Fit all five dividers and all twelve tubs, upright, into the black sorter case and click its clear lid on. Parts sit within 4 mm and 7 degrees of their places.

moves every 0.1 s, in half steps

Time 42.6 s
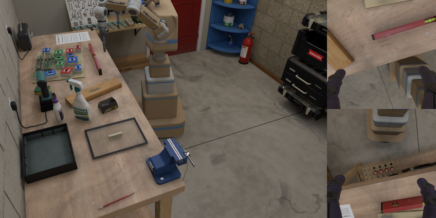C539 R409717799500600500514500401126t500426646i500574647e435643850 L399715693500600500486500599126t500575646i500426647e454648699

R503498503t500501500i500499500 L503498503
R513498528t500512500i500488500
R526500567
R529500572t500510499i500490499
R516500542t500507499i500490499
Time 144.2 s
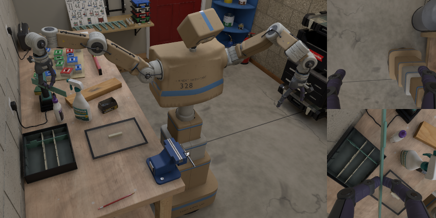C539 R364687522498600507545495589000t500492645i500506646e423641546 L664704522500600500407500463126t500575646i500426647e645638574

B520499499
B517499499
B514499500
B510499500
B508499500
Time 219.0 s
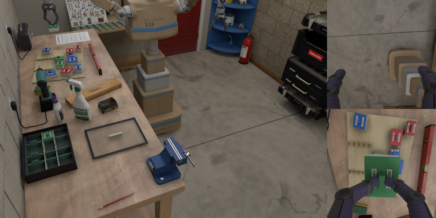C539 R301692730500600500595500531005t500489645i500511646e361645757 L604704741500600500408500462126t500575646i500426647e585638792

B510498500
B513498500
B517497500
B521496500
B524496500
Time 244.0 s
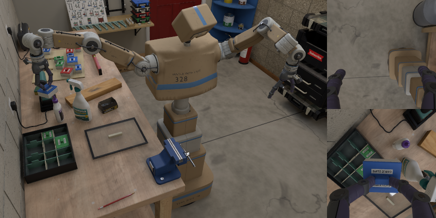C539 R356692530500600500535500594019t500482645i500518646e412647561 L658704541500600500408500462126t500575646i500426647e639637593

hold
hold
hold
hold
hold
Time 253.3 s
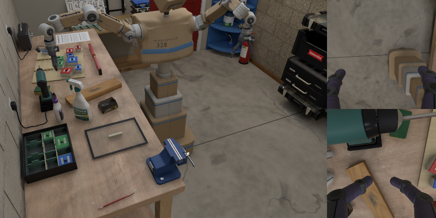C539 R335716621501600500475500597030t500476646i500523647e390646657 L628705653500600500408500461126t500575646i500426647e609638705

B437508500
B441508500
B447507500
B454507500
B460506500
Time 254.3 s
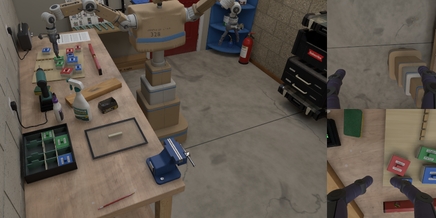C539 R324716662501600500475500597030t500476646i500523647e379646697 L617704694500600500408500461126t500575646i500426647e598638745

hold
hold
hold
hold
R496504516
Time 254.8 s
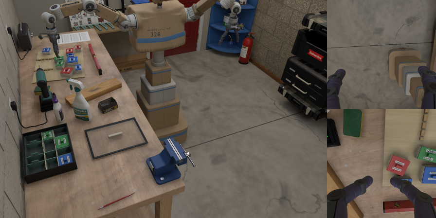C539 R324716662501600500475500597030t500476646i500523647e379646698 L617704694500600500408500461126t500575646i500426647e598638746

R492514527500502500500
R487526542500504500500
R479536556500506500500
R473548573499508502500
R468556586499510502500
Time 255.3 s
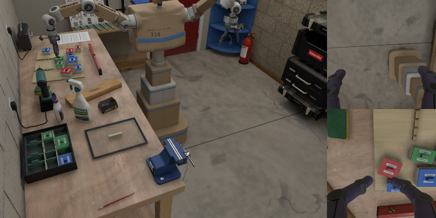C539 R319725673501600500479500598030t500476646i500523647e377647701 L617704694500600500408500461126t500575646i500426647e598638746

R466560594500510500500
R463564595500510500500
R464564593499510502500
R467560590501510503500
R470554583501510503500
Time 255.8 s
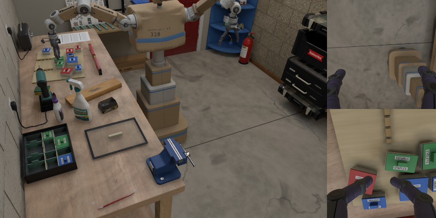C539 R310742696501600499488501599030t500476646i500523647e368654709 L617704694500600500408500461126t500575646i500426647e598638746

R475546568502508501500
R482536549
R488526532501502503500
R494512517501502503500
R500502506
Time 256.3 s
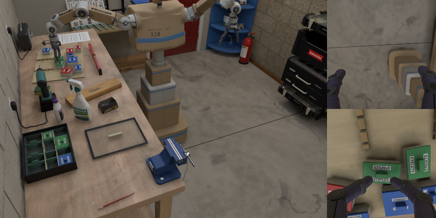C539 R305751707500600500492500600030t500476646i500523647e364661714 L617704694500600500408500461126t500575646i500426647e598638746

hold
hold
hold
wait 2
R501496504
hold
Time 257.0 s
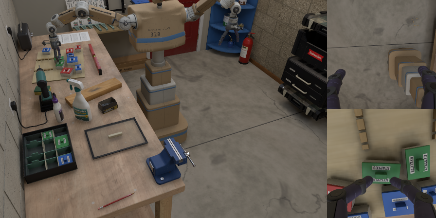C539 R305751707500600500492500600030t500476646i500523647e364661714 L617704694500600500408500461126t500575646i500426647e598638746

hold
hold
R502506501t500497500i500503500
R504516501
R504522501
R501522503
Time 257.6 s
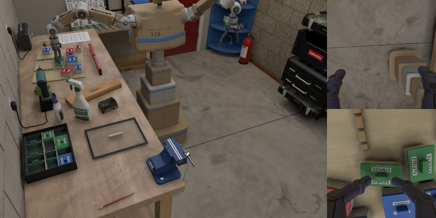C539 R306754707500600500492500600036t500474646i500526647e363662714 L617704694500600500408500461126t500575646i500426647e598638746

R501518503
R501510503
R501502503
hold
hold
Rt500505500i500495500
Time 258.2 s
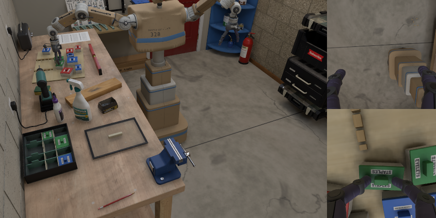C539 R305757707500600500492500600036t500474646i500526647e363664714 L617704694500600500408500461126t500575646i500426647e598638746

hold
Rt500505500i500495500
Rt500505500i500495500
Rt500505500i500495500
Rt500501500i500495500
Rt500505498i500493497
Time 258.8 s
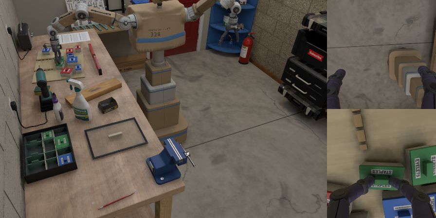C539 R305757707500600500492500600023t500480647i500519647e363664714 L617704694500600500408500461126t500575646i500426647e598638746

Rt500514494i500480491
Rt500523490i500470485
Rt500524489i500468483
R501488503i500468483
R501472504i500467483
R501448504
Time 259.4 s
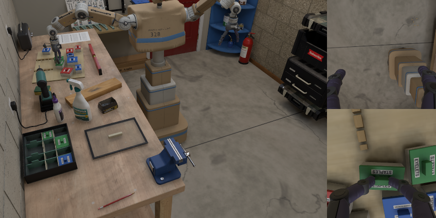C539 R305755707500600500492500600020t500482646i500518646e363663714 L617704694500600500408500461126t500575646i500426647e598638746

R501422503
R501396503
R503378503
R503368503
R501368503
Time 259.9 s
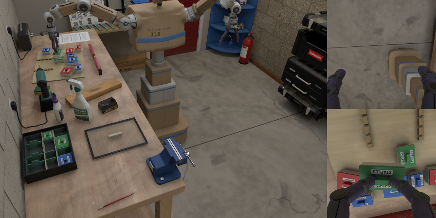C539 R306730707500600500492500600020t500482646i500518646e369651716 L617705694500600500408500461126t500575646i500426647e598638746

R509374499498496499500
R525392494499490497500
R540406489501484498500
R550418484500482500500
R549432484498482499500
